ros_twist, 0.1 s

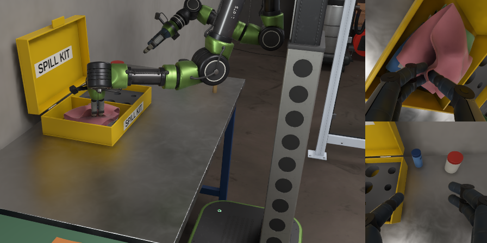R 504 -119 203, 71 5 -70, 8 -100 1, 72, tips 0 -45 146, 12 44 147, -12 44 147. L 536 327 91, 20 -32 -93, 50 -78 38, 0, tips 0 7 146, 12 -6 147, -12 -5 147. Base. Camera -96 1570 713, 23 -87 -43, -96 -27 4

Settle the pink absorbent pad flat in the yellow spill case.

right_twist: {linear: {x: 0.000, y: 0.000, z: 0.000}, angular: {x: 0.00, y: 0.00, z: 0.00}}
right_gripper: {position: 0.073}
right_thumb: {thumb_x: 0.000, thumb_y: 0.000, thumb_z: 0.000}
right_index: {index_x: 0.000, index_y: 0.000, index_z: 0.000}
right_middle: {middle_x: 0.000, middle_y: 0.000, middle_z: 0.000}
left_twist: {linear: {x: 0.002, y: 0.023, z: 0.001}, angular: {x: 0.04, y: 0.01, z: -0.10}}
left_gripper: {position: 0.000}
left_thumb: {thumb_x: 0.000, thumb_y: 0.000, thumb_z: 0.000}
left_index: {index_x: 0.000, index_y: 0.000, index_z: 0.000}
left_middle: {middle_x: 0.000, middle_y: 0.000, middle_z: 0.000}
cmd_vel: {linear: {x: 0.000, y: 0.000}, angular: {z: 0.00}}
